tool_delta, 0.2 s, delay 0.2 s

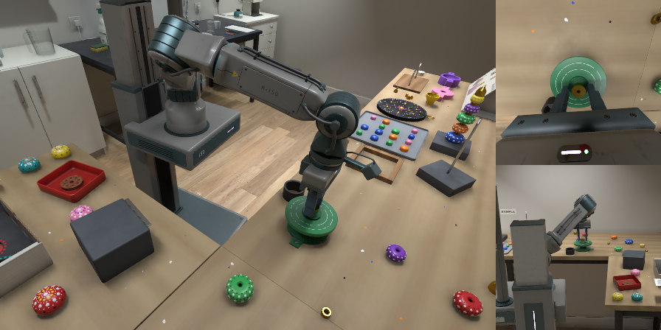R 174 450 459, -1 100 -1, -56 -1 -83, 37. Camera 525, 3 60 80, 100 -6 0

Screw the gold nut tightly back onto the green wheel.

R500500500500500502463
